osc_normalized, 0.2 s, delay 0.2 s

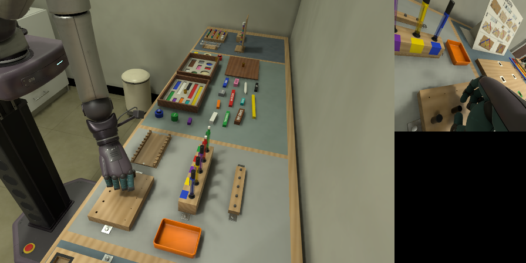R 466 -132 42, 0 0 -100, 70 -72 0, 10, tips 17 29 106, 17 65 108, 7 43 74, -10 40 66, -22 39 59. Base. Camera 752 -544 649, -16 75 -64, 97 25 5

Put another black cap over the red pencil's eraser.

[0.000, 0.000, 0.000, 0.000, 0.000, 0.000, 0.82, 0.003, 0.018, 0.003, 0.004, -0.016, 0.000, 0.000, 0.000, 0.000, 0.000, 0.000, 0.000, 0.000, 0.000, 0.000, 0.000, 0.000, 0.000]
